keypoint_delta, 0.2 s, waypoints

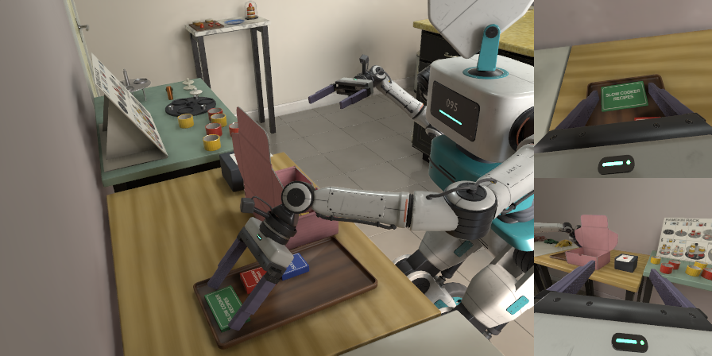R 156 522 1413, -74 7 -66, -66 9 75, 128. L -138 646 658, -63 72 -29, -42 0 91, 117. Base. Camera 673, -4 49 87, 100 8 0

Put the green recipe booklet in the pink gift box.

R500500500 L500502500 B500500500
